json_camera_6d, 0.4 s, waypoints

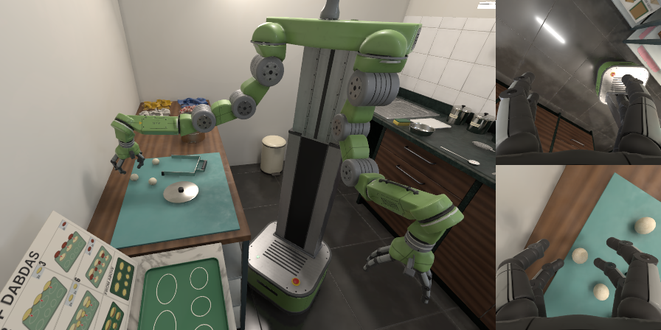R -551 6 1117, -27 65 71, 71 -36 60, 86, tips 18 -51 146, 18 51 147, -18 33 147, -18 -33 147. L 419 322 680, -3 84 54, -79 -35 50, 126, tips 18 74 147, 18 -74 147, -18 -74 147, -18 74 147. Base. Camera 708, 3 -84 -54
{"right": {"position": [-0.551, 0.006, 1.117], "rotation": [-0.652, -0.664, 0.366, 0.709, -0.364, 0.604], "gripper": 0.086, "thumb": [0.018, -0.051, 0.146], "index": [0.018, 0.051, 0.147], "middle": [-0.018, 0.033, 0.147], "ring": [-0.018, -0.033, 0.147]}, "left": {"position": [0.419, 0.322, 0.680], "rotation": [-0.607, 0.415, -0.678, -0.794, -0.349, 0.497], "gripper": 0.126, "thumb": [0.018, 0.074, 0.147], "index": [0.018, -0.074, 0.147], "middle": [-0.018, -0.074, 0.147], "ring": [-0.018, 0.074, 0.147]}, "base": [0.000, 0.000, 0.000]}

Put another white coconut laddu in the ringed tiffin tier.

{"right": {"position": [-0.551, 0.033, 1.139], "rotation": [-0.652, -0.664, 0.367, 0.710, -0.363, 0.604], "gripper": 0.086, "thumb": [0.019, -0.052, 0.146], "index": [0.018, 0.050, 0.147], "middle": [-0.018, 0.032, 0.147], "ring": [-0.018, -0.032, 0.147]}, "left": {"position": [0.419, 0.322, 0.680], "rotation": [-0.607, 0.415, -0.678, -0.794, -0.349, 0.497], "gripper": 0.126, "thumb": [0.018, 0.074, 0.147], "index": [0.018, -0.074, 0.147], "middle": [-0.018, -0.074, 0.147], "ring": [-0.018, 0.074, 0.147]}, "base": [0.000, 0.000, 0.000]}
